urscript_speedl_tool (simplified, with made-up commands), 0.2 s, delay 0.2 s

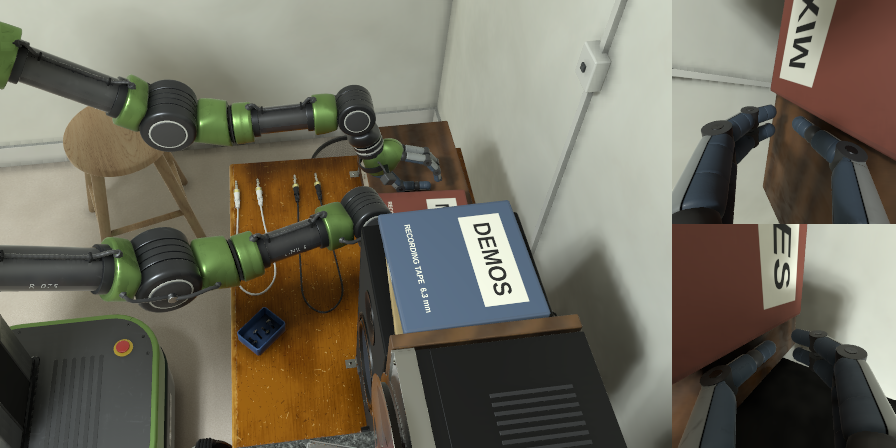R 204 1142 754, 86 51 2, 51 -85 14, 17, tips 0 -18 145, 12 17 146, -12 17 146. L 189 1142 991, 86 51 -4, -51 85 -14, 18, tips 0 18 146, 12 -17 147, -12 -17 147. Camera 1291, 0 79 61, 100 0 0

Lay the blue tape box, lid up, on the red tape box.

right: speedl(in_tool([-0.007, 0.052, -0.032, 0.00, 0.00, 0.00]), a=5)
right: rq_move(220)
right: set_thumb([0.000, 0.000, 0.000])
right: set_index([0.000, 0.000, 0.000])
right: set_middle([0.000, 0.000, 0.000])
left: speedl(in_tool([0.009, -0.056, -0.033, 0.00, 0.00, 0.00]), a=5)
left: rq_move(219)
left: set_thumb([0.000, 0.000, 0.000])
left: set_index([0.000, 0.000, 0.000])
left: set_middle([0.000, 0.000, 0.000])
